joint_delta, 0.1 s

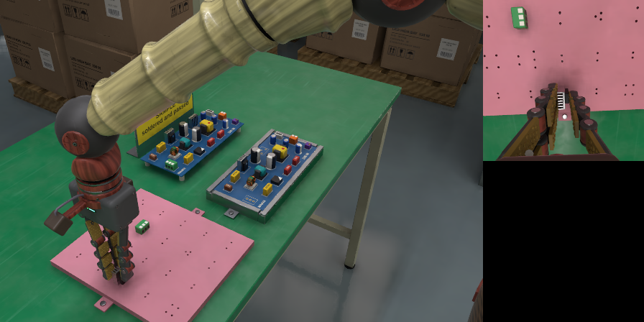R joints -34 52 20 55 0 53 114, 663 425 49, -1 0 -100, -98 -18 1, 16. Torso joints 246. Camera 169 679 659, 53 -60 -60, -74 -67 1

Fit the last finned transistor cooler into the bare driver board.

R503473500515501507452496
